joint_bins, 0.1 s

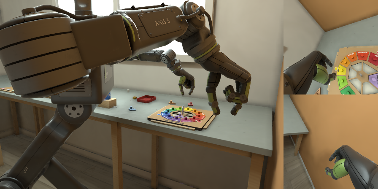R joints 98 80 -83 127 72 -76 50, 426 -309 222, 1 0 -100, 100 0 1, 13, tips 15 27 124, 15 67 125, 7 44 74, -10 40 66, -22 39 60. L joints 68 77 -74 120 52 -67 61, 462 346 112, 0 -2 -100, -98 -21 0, 13, tips 15 -27 124, 15 -66 125, 6 -44 74, -10 -40 66, -21 -39 59. Torso joints 387. Base. Camera 239 -786 372, -2 97 -23, 100 2 0

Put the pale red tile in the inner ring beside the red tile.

130 127 129 127 130 126 127 34 128 128 128 128 128 128 128 128 128 128 128 128 128 128 128 138 122 120 121 124 110 152 33 128 128 128 128 128 128 128 128 128 128 128 128 128 128 128 125 128 128 128
